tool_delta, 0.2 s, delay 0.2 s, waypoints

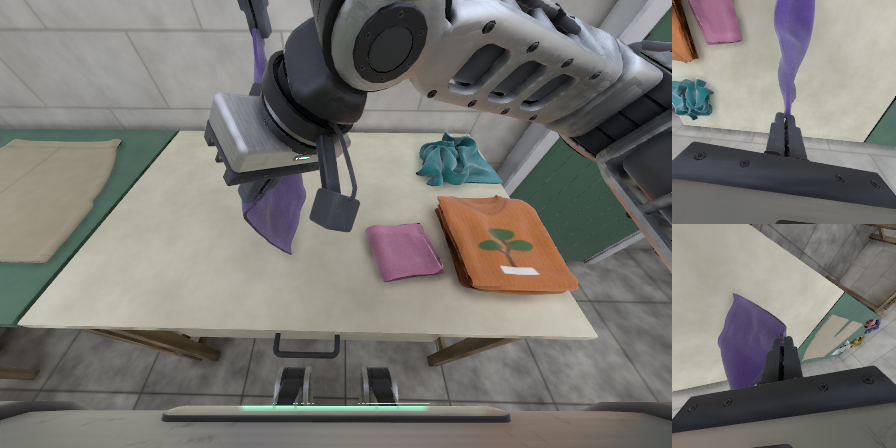R -101 188 197, -58 80 18, -68 -35 -64, 3. L -103 73 398, 4 99 15, -99 2 16, 2. Base. Head 0 52. Camera 1235, 0 79 62, 100 0 0

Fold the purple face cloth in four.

R499509482518512522498 L494496520499502497498 B499500501 E499500
